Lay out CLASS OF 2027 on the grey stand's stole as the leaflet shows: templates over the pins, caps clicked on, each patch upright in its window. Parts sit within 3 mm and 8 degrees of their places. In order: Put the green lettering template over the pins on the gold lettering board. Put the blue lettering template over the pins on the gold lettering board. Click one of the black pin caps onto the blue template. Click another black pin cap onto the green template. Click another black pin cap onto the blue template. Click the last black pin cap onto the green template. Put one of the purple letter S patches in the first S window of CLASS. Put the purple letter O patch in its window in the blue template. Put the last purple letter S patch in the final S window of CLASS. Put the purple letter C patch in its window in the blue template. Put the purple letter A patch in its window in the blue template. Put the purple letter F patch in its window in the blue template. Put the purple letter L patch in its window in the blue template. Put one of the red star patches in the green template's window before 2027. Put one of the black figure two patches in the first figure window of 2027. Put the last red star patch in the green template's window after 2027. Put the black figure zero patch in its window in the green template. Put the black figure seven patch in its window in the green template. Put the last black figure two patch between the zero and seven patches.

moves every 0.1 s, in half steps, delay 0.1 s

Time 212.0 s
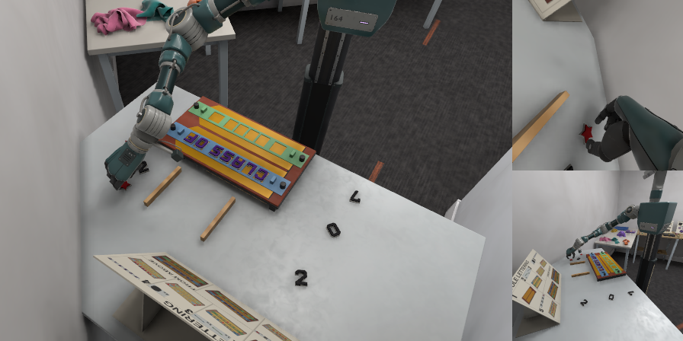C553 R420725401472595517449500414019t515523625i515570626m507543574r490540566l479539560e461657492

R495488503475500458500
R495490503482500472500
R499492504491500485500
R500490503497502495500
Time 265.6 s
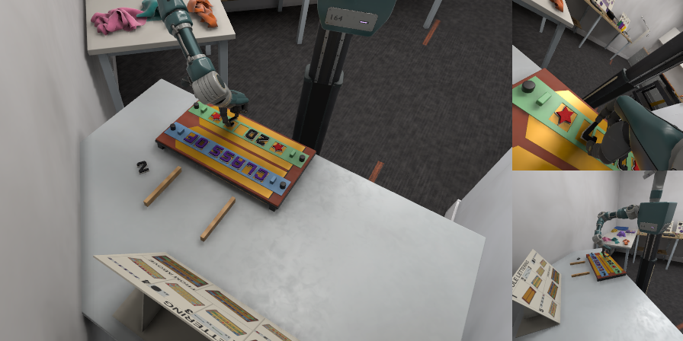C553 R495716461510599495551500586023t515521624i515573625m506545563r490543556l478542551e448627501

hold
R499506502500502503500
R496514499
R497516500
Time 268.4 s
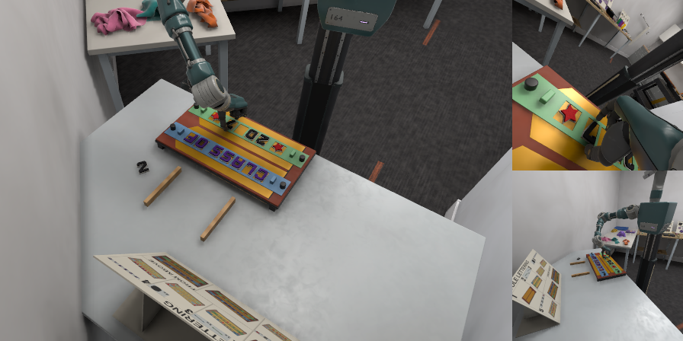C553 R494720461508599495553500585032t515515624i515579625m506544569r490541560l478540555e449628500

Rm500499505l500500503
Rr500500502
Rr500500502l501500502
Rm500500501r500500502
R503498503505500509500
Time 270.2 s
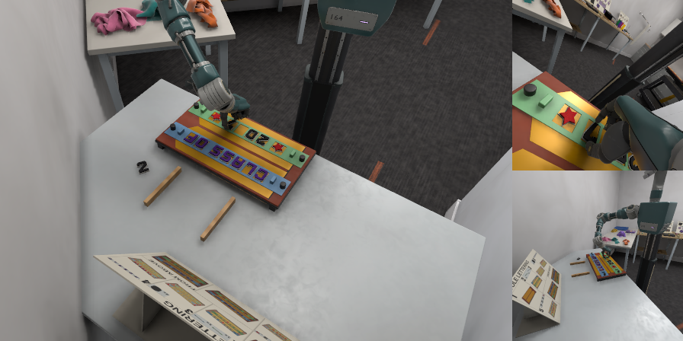C553 R494719462500600500553500585022t515521624i515572625m506544573r490541565l479539559e449629497

Rt500507499i500493499m500500497r500500497l500500497
Rm500500497r500500497
Rm500500497r500501498l500501498
hold
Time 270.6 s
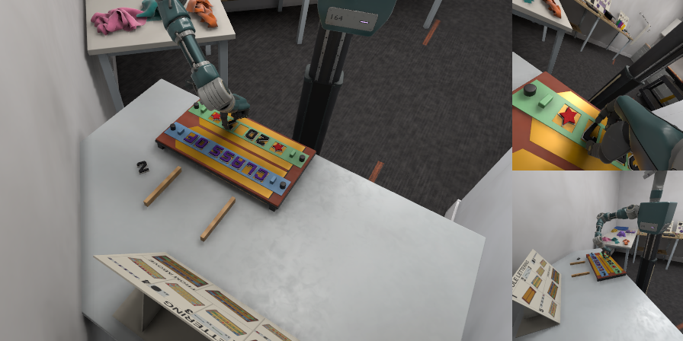C553 R494719462500600500553500585022t515521624i515572625m506544569r490540561l479540555e449629497

Rt501507499i501493499m500500498r500501498l500501499
R504502501500498500500l500501499
R506502499m500501498
R506502499r500501498l500500499
R506502499t500507499
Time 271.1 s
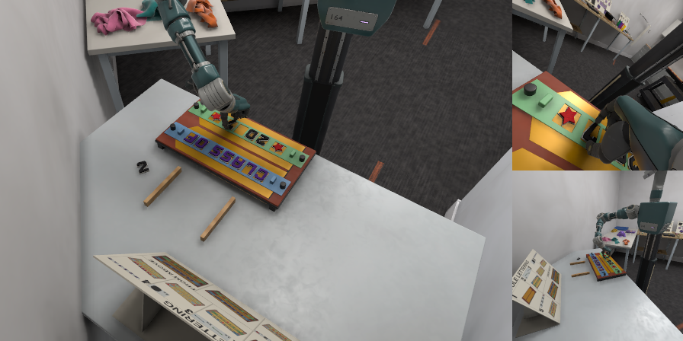C553 R495719462500600500552500585022t515521624i515572625m506544566r490541559l478541554e449630496

Rm500500499
hold
hold
R502500501
hold
hold
R504500501
R502500501
R502500501
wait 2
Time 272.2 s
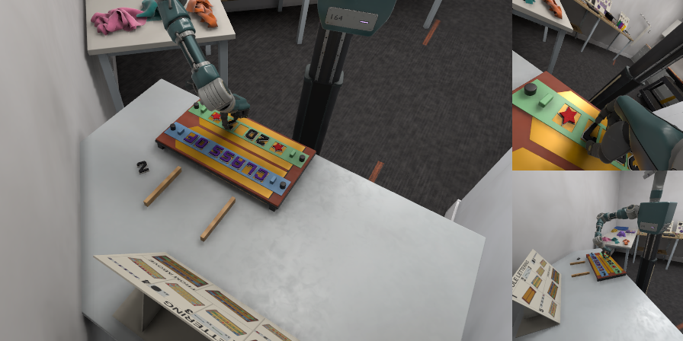C553 R494719462500600500552500585024t515520624i515573625m506544565r490542558l478541553e449630496

Rt500505499i501495499
Rt500501500i500499500
Rt500499500i500501500
Rt500499500i500501500
Rt500498500i500502500
Rt500497500i500502500
Rt500494500i500506500m500500502r500499502l500500501
Rt500496500i500505500m500499505r500498503l500500502
Rm500499507r500497504
Rr500498503l501498503
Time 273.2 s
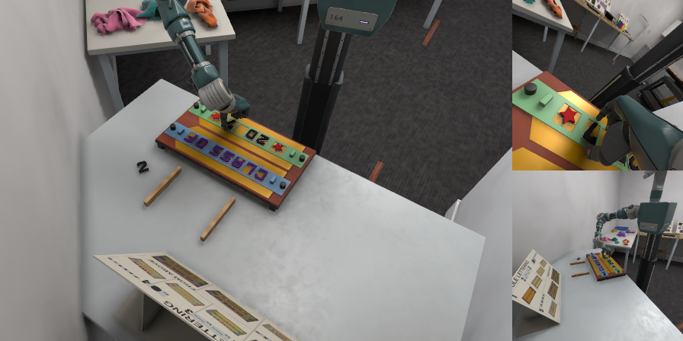C553 R494719462500600500552500585031t515515624i515579625m506544569r490540560l478541554e449630496

Rm500500504r500500502l501499504
Rr500500502l501499503
Rr500500502l500500502
Rr500500502
Rl500500501
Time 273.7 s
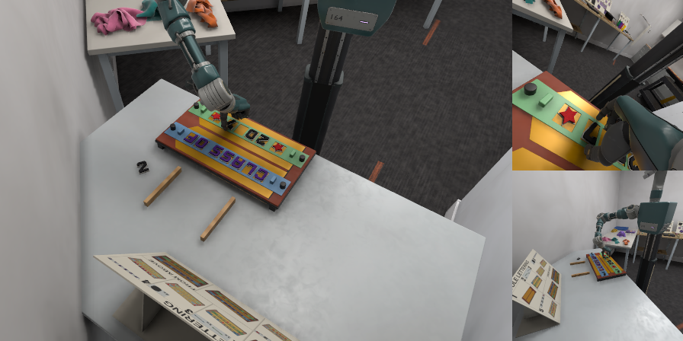C553 R494719462500600500552500585032t515514624i515579625m506543574r490539565l479539559e449630496

Rr500501501
R503498503r500501501
R503498503500498500500
R504500501
R504502501
hold
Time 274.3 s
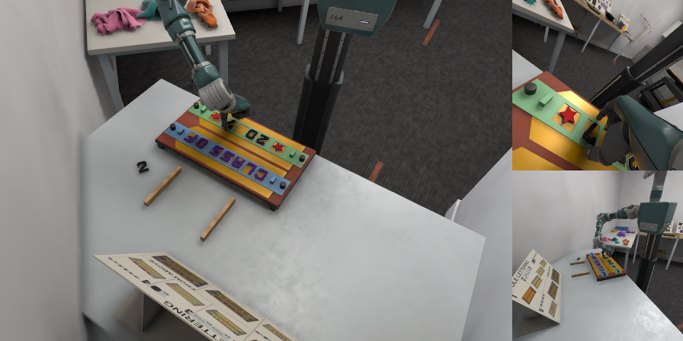C553 R495720462500600500551500586032t515514624i515579625m506543574r490540566l479539559e449630496

R502500501
Rt500503500i500497500
Rt500505500i500495500
Rt500505500i500495500
Rt500504500i500495500
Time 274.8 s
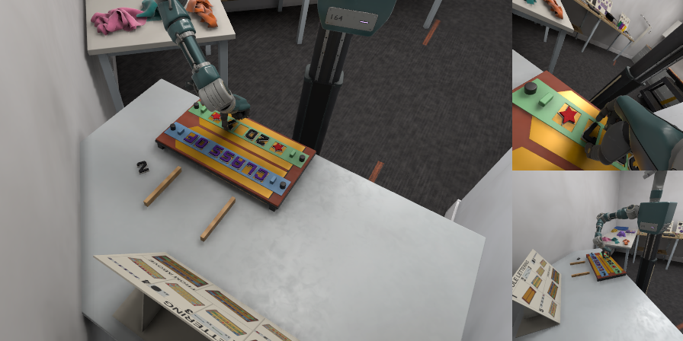C553 R495720462500600500551500586026t515519624i515575625m506543574r490540566l479539559e449630496

Rt500500499i500499500
Rt500504499i500495499
Rt500509499i501491499m500500497r500500497l500500497
Rt500511499i501489498l501500497
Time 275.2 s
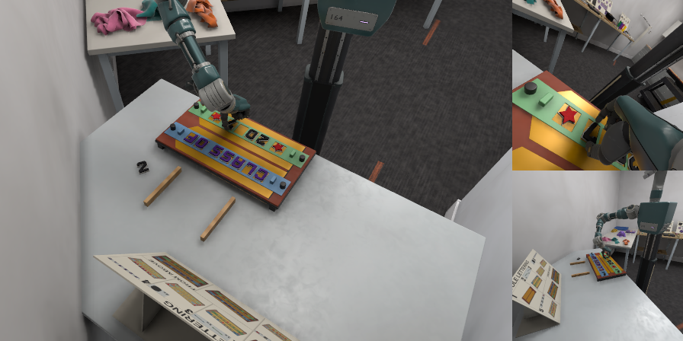C553 R495720462500600500551500586023t515520624i515573625m506543574r490540566l479539559e449630496

Rm500500497r500500497
Rt501512498i501488498m500500497r500500497l501501498
Rt501507499i501493499m500500497l500500498
Rm500500497r499500497l500500498
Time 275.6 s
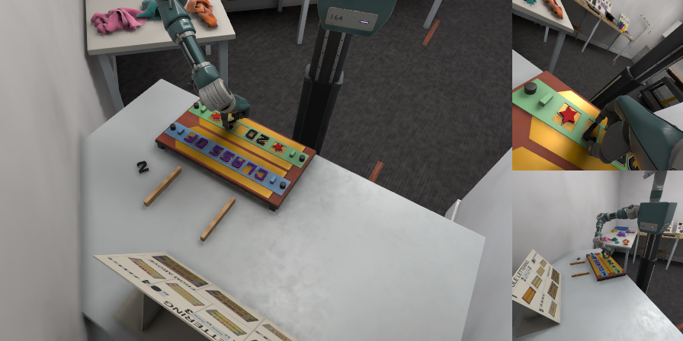C553 R495720462500600500551500586022t515521624i515572625m507543569r491540561l479540556e449630496

Rr499501498l500501498
Rm500501498
R503500503499500502500l500501499
R504500501r500501499
hold
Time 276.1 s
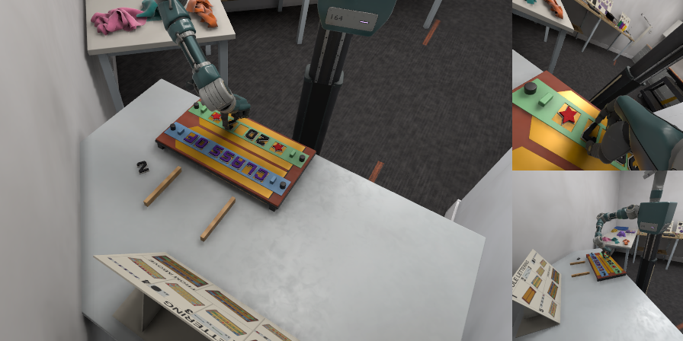C553 R495720462499600500551500586023t515521624i515572625m506544566r490541559l478541553e449630496

R503500500500502500500r500501499
Rt500508499m500500499
R503500503
Rt500505499i500495499
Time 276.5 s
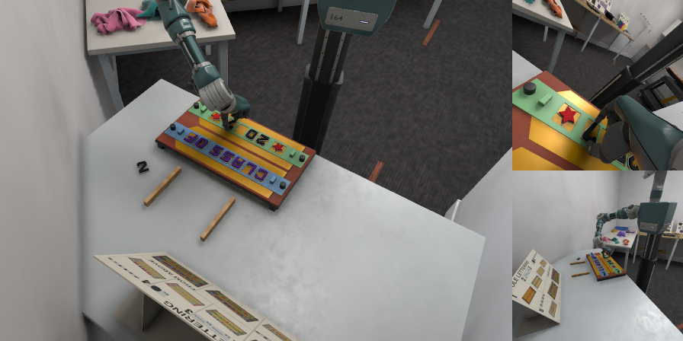C553 R495720461500600500552500585023t515521624i515572625m507544565r490542558l478541553e449630496

Rt500502500i500499500m500500501
Rt500499500i500501500
Rt500499500i500501500
Rt500498500i500502500
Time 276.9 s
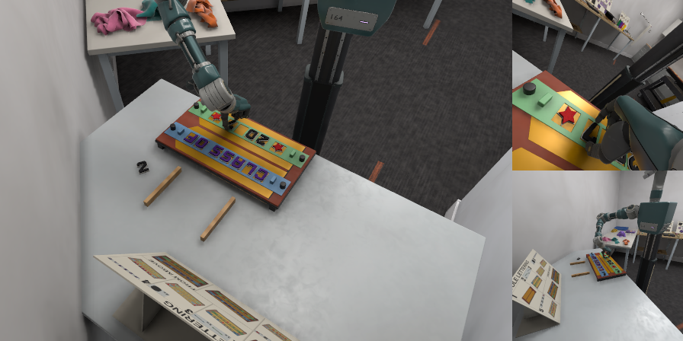C553 R495720462500600500552500585025t515519625i515573625m506544566r490542558l478541553e449630496

Rt500498500i500503500
Rt500495500i500506500m500500502r500499502l500499501
Rt500496500m500499505r500500503
Rm500499505r500500504l500500502
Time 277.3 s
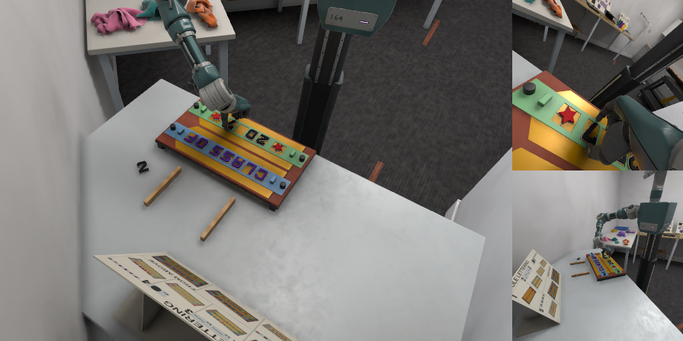C553 R495720462500600500552500585031t515515625i515578625m506544567r490541559l478540554e449630496

Rm500500505r500500504l500500502
Rm500500503r500500502
Rm500500502r500500502l500500502
Rr500500502
Rm500500501l500500502
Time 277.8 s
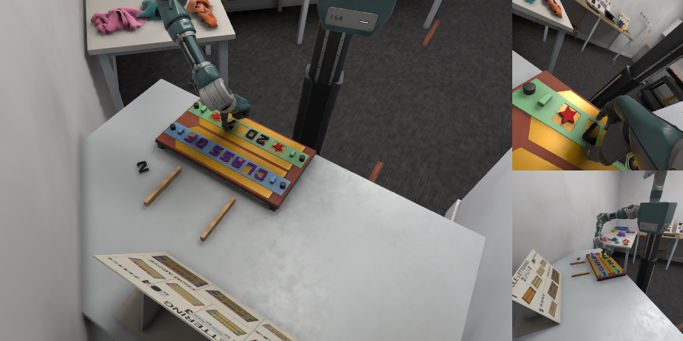C553 R495720462500600500552500585033t515514625i515579625m506543574r490541565l478540558e449630496

Rr500499501
R502496501r500499501
R502488501l501500501
R502480501
R502472501l501499501
R495468496500502500500
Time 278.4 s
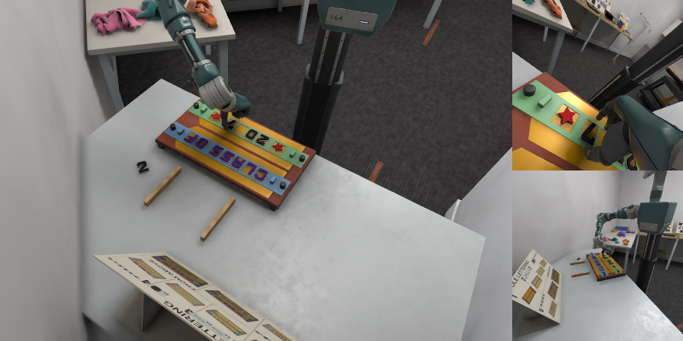C553 R495717462500600500552500585033t515514625i515579625m506543574r490540566l479540559e449628497

R474466484500514500500
R452468471500528500500
R437478461500550500500
R430490456500566500500
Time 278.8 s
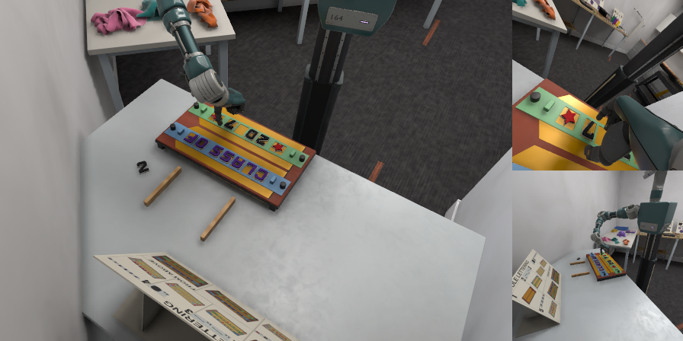C553 R489711458500600500561500580033t515514625i515580625m506544574r490540566l479539559e448625500

R428496456498572499500
R426498455497574500500
R427498453499574502500
R429498454500574500500
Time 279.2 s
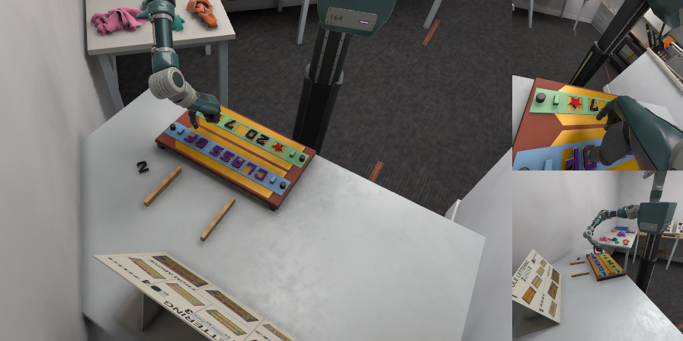C553 R471709447500600500595500532033t515514625i515580625m506544574r490540566l479539559e448621505

R429498454498574499500
R426498455497574500500
R426498455499574502500
R429498454499574502500
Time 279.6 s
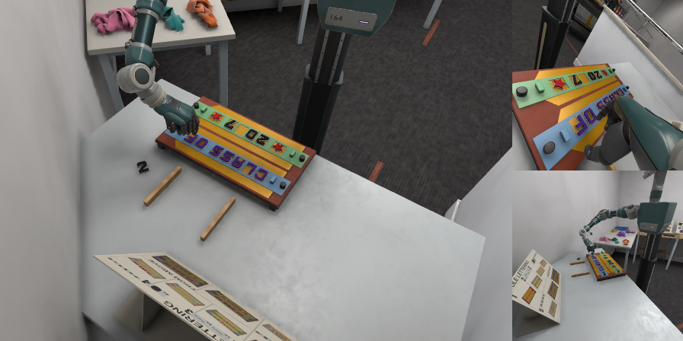C553 R455709437500600500597500478033t515514625i515580625m506544574r490540566l479539559e448620506

R429498454499572502500
R429500454499572502500
R430508456499574502500
R436518458499570502500e500510482
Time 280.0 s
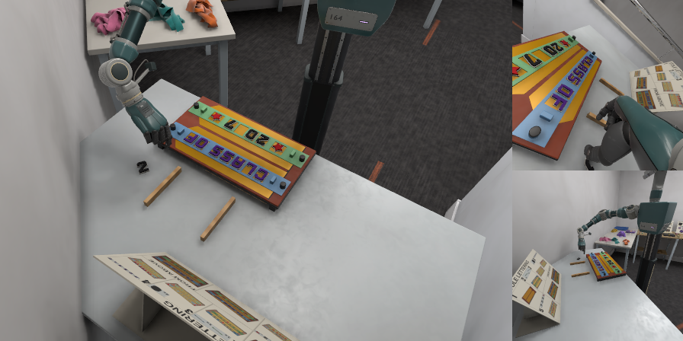C553 R438709426500600500572500430033t515514625i515580625m506544574r490540566l479539559e448621505

R450538466499554502500
R468552476499536502500
R488552490499516502500
R500536497499504502500
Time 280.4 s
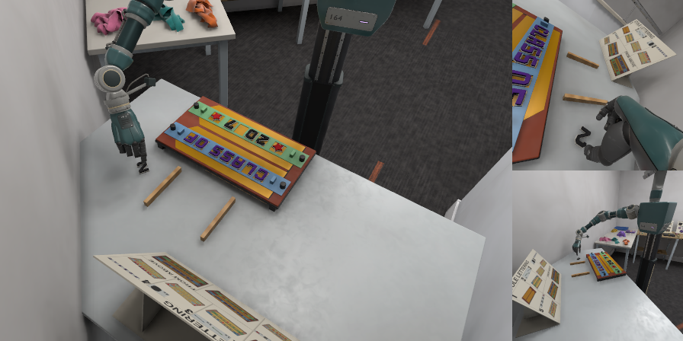C553 R428718420500600500542500409033t515514625i515580625m506544574r490540566l479539559e448626500

R504516501
hold
hold
hold
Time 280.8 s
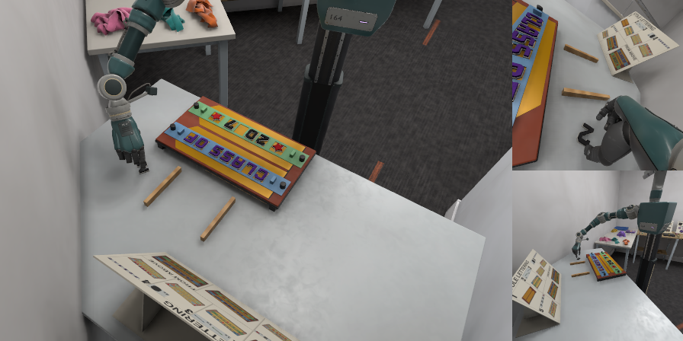C553 R428722420500600500542500409033t515514625i515580625m506544574r490540566l479539559e449628499

hold
R504498501
hold
R504496501
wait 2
R503500503
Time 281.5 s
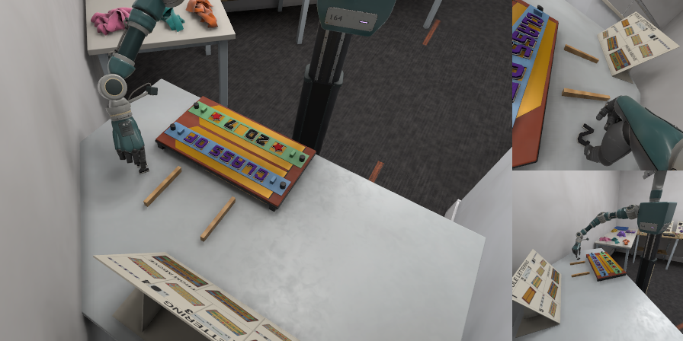C553 R428722420500600500542500409033t515514625i515580625m506544574r490540566l479539559e449627499

R503510503
R503522503
R503530503
R503528503
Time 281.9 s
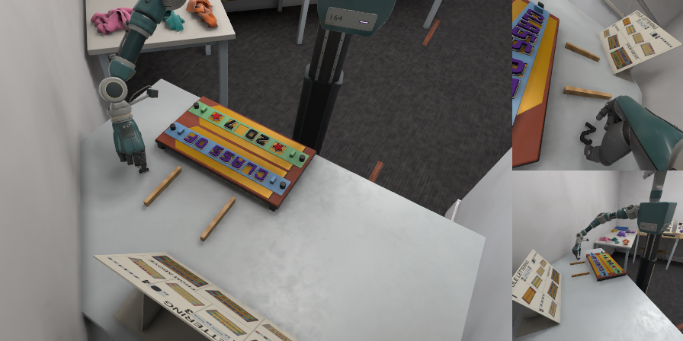C553 R428725420500600500542500409033t515514625i515580625m506544574r490540566l479539559e449629499

R503522503502500501500
R503514503
R503506503
hold
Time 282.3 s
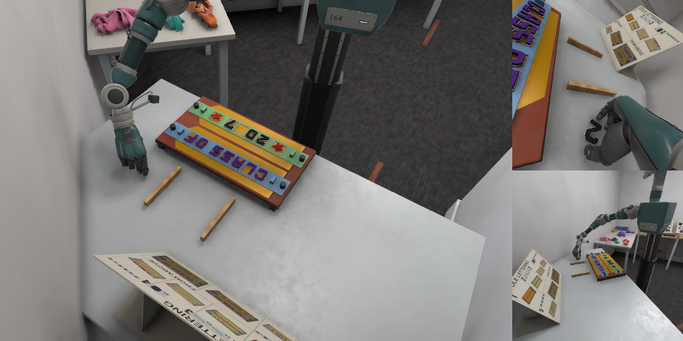C553 R428730420500600500542500409033t515514625i515580625m506544574r490540566l479539559e450633496

hold
Rt500503500i500497500
Rt500509500i500492500
Rt500502500i500498500
Rt500506499i500494499m500500499r500500499l500500499
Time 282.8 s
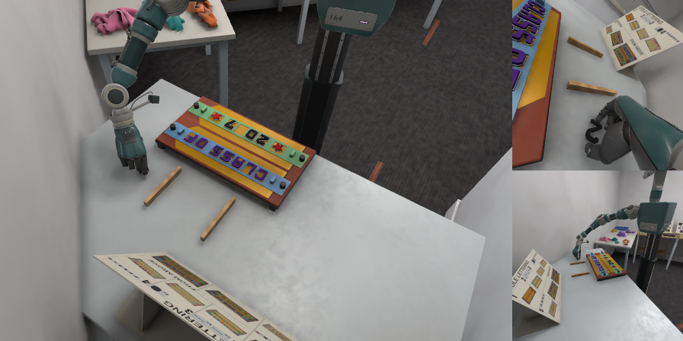C553 R428730420500600500542500409025t515519624i515574625m506544574r490540566l479539559e450633496

Rt500502500i500497500m499500500r500500501l500500501
Rt501506499i501493499m500500499r500500499l500500499
Rt501510498i501490498m500500497r500500497l500500497
Rt501511498i501489498l501500497
Rt501512498i501489498m500500497r500500497l501501497
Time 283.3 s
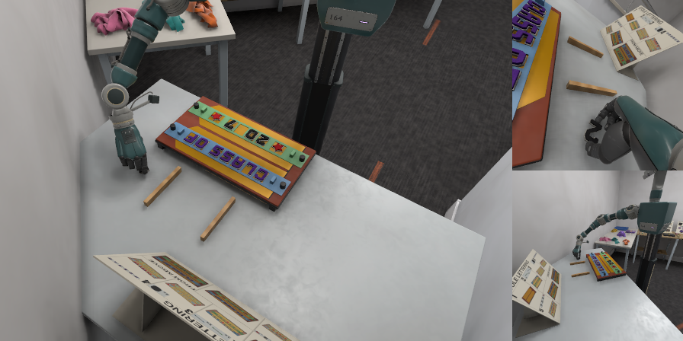C553 R428730420500600500542500409023t515520624i515573625m506544571r490540563l479539557e450633496

Rm500500497r500500497l501501498
Rm500500497l500500498
Rt500511498m500500497r500500497l500500498
hold
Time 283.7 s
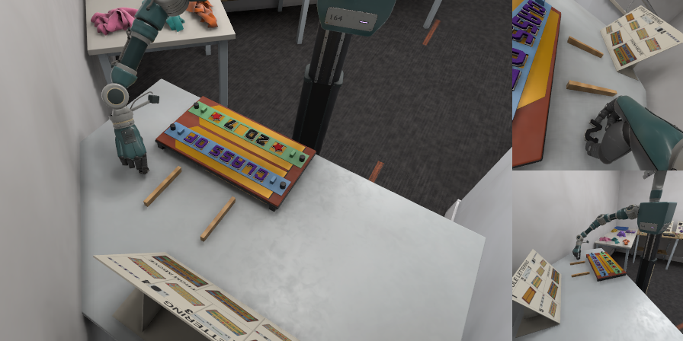C553 R428730420500600500542500409023t515520624i515572625m506544568r490540561l479540554e450633496

Rm500500497r500501497l500501498
R504488501
R504478501t501511498m500500497l500501498
R502468501m500501498r499501499
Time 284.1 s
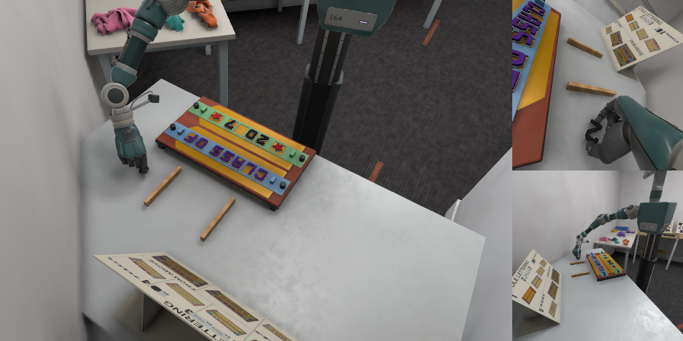C553 R428728420499600500542500409023t515520624i515572625m506544564r490541557l478541552e450631497

R503462503
R511444506500488500500
R522428511500472500500r500502499
R545430521500452500500
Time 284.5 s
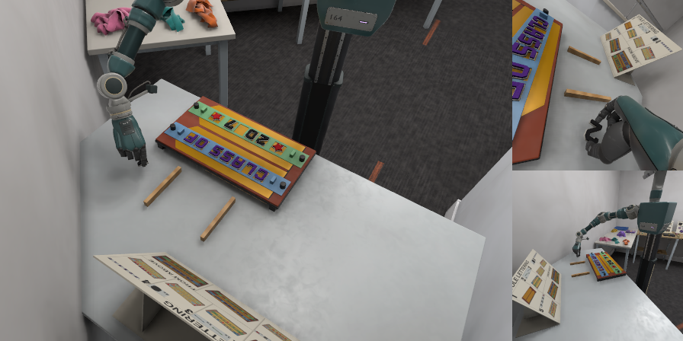C553 R430717421499600500551500414023t515520624i515572625m506545563r490542556l478541551e448625502

R567448532500436500500
R581472541501426498500
R588488544501424498500
R591498544501424498500
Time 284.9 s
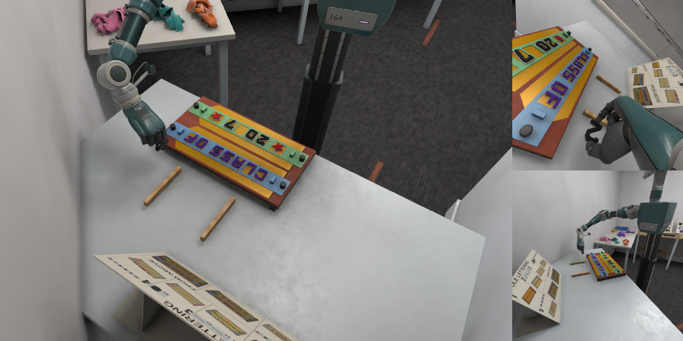C553 R443709427499600500583500444023t515520624i515572625m506545563r490543556l478541551e448622504

R591500544501426498500e499498489
R592500545501426498500
R591498544500424500500
R591500547503424500500
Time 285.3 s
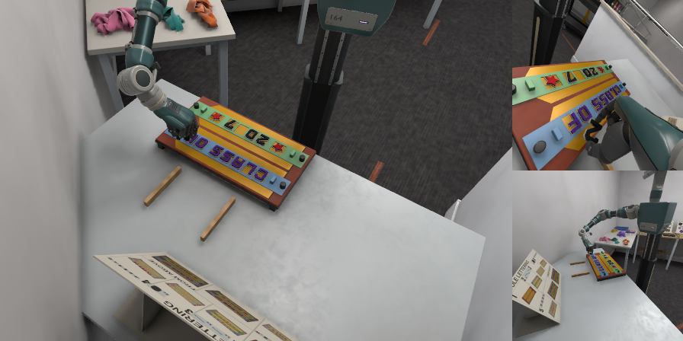C553 R462709436499600499600501495023t515520624i515572625m506545563r490543556l478541551e448621504

R591500544503426500500
R591500544501426498500
R591502544501424498500
R591502544500424500500
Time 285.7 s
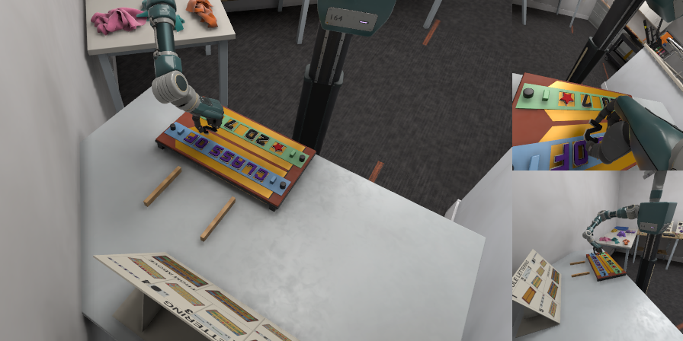C553 R481709445500600499587500549023t515520624i515572625m506545563r490543556l478541551e448623501

R591502544500428500500
R585510542502444501500
R574520535503464500500
R548528524501482498500
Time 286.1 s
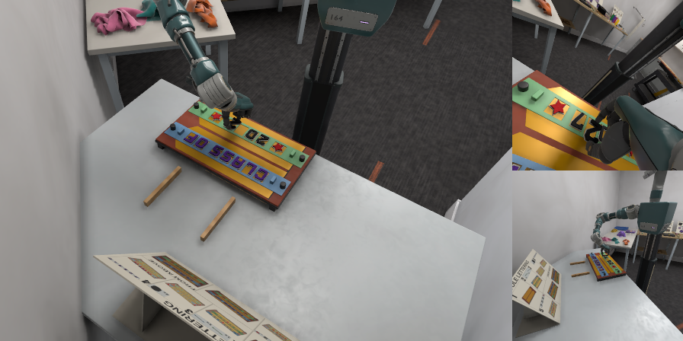C553 R500712455500600500554500584023t515520624i515572625m506545563r490543556l478541551e450631492

R521528512
R508518506
hold
hold
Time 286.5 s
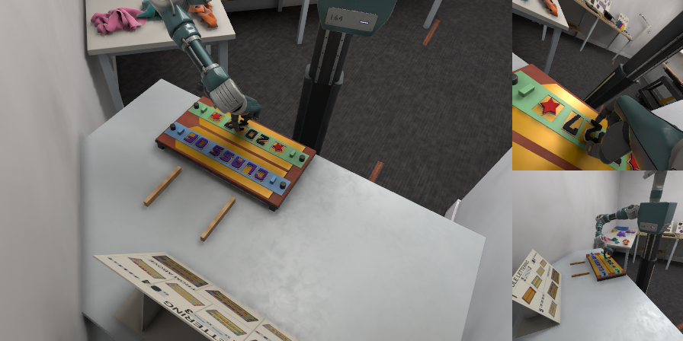C553 R503716456500600500551500586023t515520624i515572625m506545563r490543556l478541551e451633491

hold
R500506500e501498496
R499514502500502503500e499496494
R502518501e501502496
R502516501
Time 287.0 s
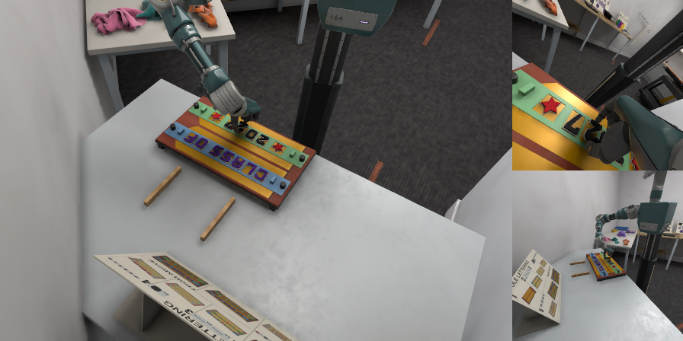C553 R503718456499600500552500585023t515520624i515572625m506545563r490543556l478541551e451633490

hold
R503502503
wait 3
R503498503
hold
R503500503
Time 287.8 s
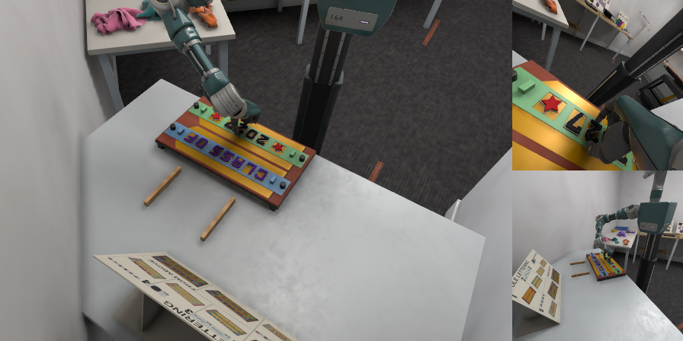C553 R503719456499600500552500585023t515520624i515572625m506545563r490543556l478541551e451634489

hold
hold
R502500501
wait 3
Rt501506499i500494499
Rt500499500i500499500
Ri500501500
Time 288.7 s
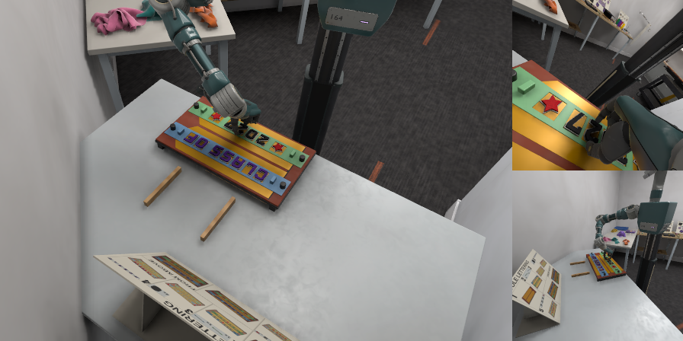C553 R503720456499600500552500585024t515519624i515573625m506545563r490543556l478541551e451634489

Rt500499500i501502500
Rt500499500i500502500
Rt500497500i500503500
Rt500496500i500503500
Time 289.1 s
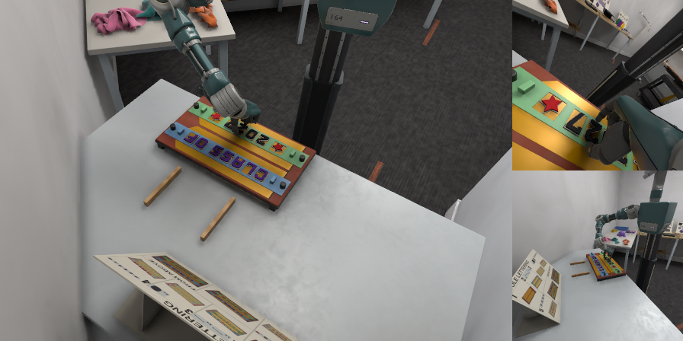C553 R503720456499600500552500585028t515517624i515576625m506545563r490543556l478541551e451634489

Ri500503500m500499505r500498503l500500503
Rm500500506r500497504l500499503
Rm500500506r500500505l501498506
Ri500501500m500500506r500499503l500499504
